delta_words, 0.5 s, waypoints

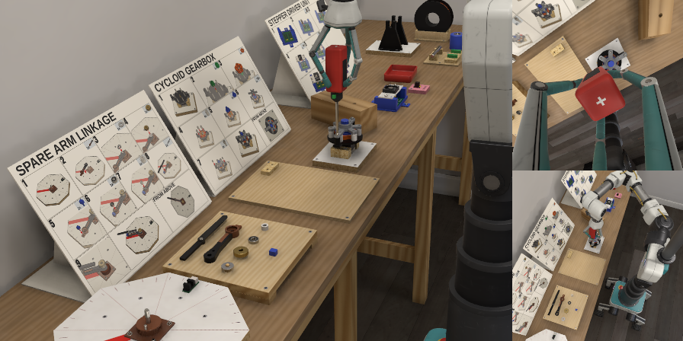R 166 558 1560, -3 100 4, 100 3 4, 37, tips 0 -29 197, 36 4 200, -1 10 196. Camera 770, -3 44 90, 100 6 0

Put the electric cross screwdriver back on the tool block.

R up 1 away 3 ccw 8 close 16t500536488i440483475m527475479
